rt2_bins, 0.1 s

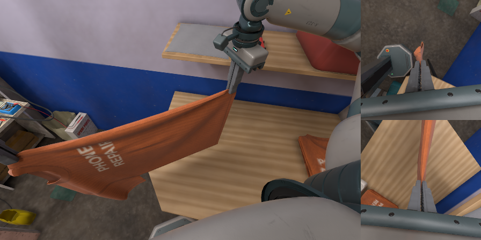R 455 -330 1247, 4 -9 -100, 100 7 4, 3. L 408 292 1263, 3 3 -100, 100 8 3, 3. Base. Head -20 52. Camera 126 -26 1605, 58 -21 -79, -34 -94 0

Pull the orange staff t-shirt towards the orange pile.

0 126 128 141 127 125 127 254 130 127 138 127 126 127 255 128 128 128 128 128
